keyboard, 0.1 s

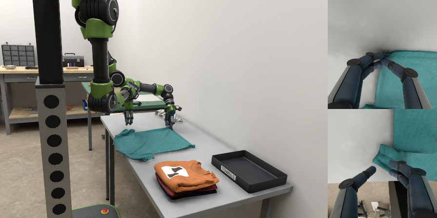R -203 500 1474, -2 100 4, 41 5 -91, 28, tips 0 -23 146, 12 22 147, -12 22 147. L 66 546 1544, 2 100 -5, 40 -5 -91, 0, tips 0 5 143, 12 -8 145, -12 -7 145. Base. Camera 1372, 1 27 96, 100 -5 0

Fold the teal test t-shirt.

R> a1 f7 w2
